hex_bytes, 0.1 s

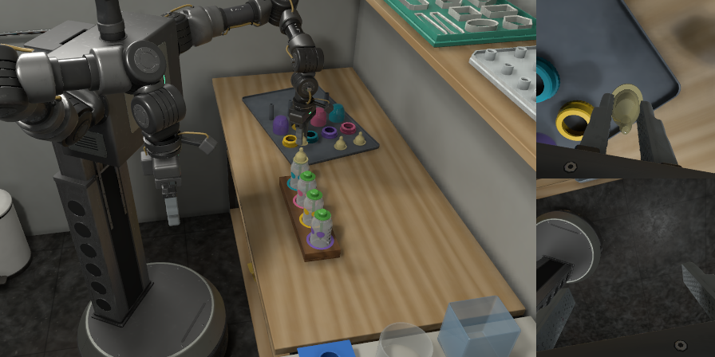R -189 676 816, 0 100 0, 21 0 -98, 110. L 119 979 1509, 0 100 0, -48 0 -88, 25. Base. Camera 1855, 0 61 80, 100 -1 0

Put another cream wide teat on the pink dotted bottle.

80080080080080080000085087C703800800800CD2800800800
